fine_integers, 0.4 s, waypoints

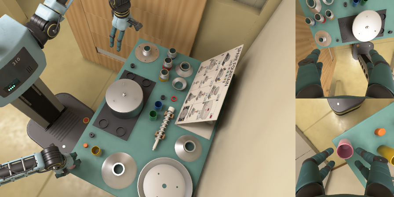R 458 -161 63, 0 0 -100, 34 94 0, 51, tips 19 -34 131, 19 34 131, -19 34 131, -19 -34 131. L 379 398 355, 0 0 -100, 0 -100 0, 112, tips 19 66 131, 19 -66 131, -19 -66 131, -19 66 131. Base. Camera 822 -85 1143, -22 34 -91, 82 57 1
45763,-16102,6309,-5387,-30920,56,5125,1857,-3379,13123,1857,3366,13143,-1857,3366,13143,-1857,-3383,13103,37949,39779,35493,31404,-3,-32,11170,1856,6606,13106,1857,-6612,13102,-1857,-6613,13102,-1857,6607,13105,0,0,0

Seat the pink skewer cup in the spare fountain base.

45837,-16124,5321,-5399,-30943,27,4980,1857,-3090,13124,1857,3084,13145,-1857,3084,13144,-1857,-3101,13105,37951,39746,35503,31410,-5,-18,11170,1855,6606,13106,1857,-6612,13102,-1857,-6613,13102,-1857,6607,13105,0,-1,0
